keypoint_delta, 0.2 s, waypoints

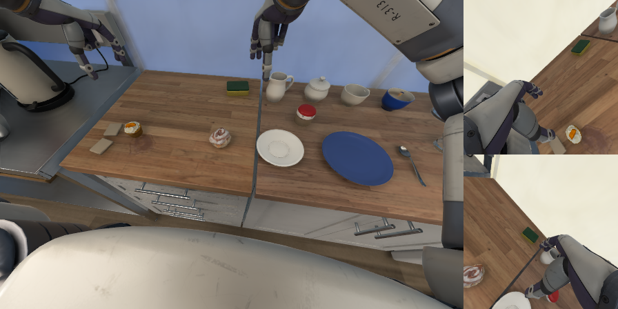R 72 189 401, 0 100 0, -13 0 99, 92, tips 15 -6 124, 24 101 125, 6 100 125, -10 40 66, -22 39 60. L -319 196 412, 0 100 0, -27 0 -96, 79, tips 15 0 124, 24 -94 126, 7 -94 125, -10 -40 66, -22 -39 59. Base. Camera 413, 0 83 56, 100 0 0

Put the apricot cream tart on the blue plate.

R456521473512500497488500503t500499500i500500500m500500500r500501501l500500500 L491519486495499494505501501t500501500i500500500m500500500r500500500l500499499
